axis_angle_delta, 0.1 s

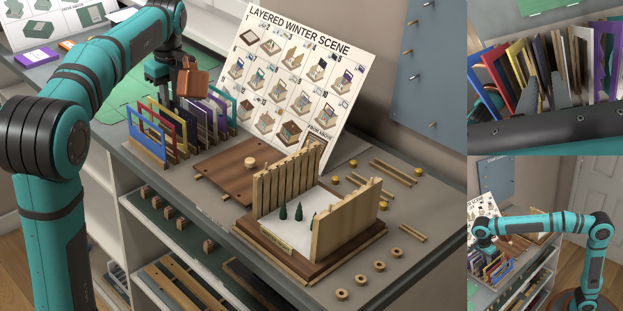R 434 483 117, 0 0 -100, 96 29 0, 21. Base. Camera 61 -754 875, 33 74 -58, 91 -40 -1

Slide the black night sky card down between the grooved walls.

position: 0.0 0.0 0.0; gripper: 0.0
base: 0.0 0.0 0.0
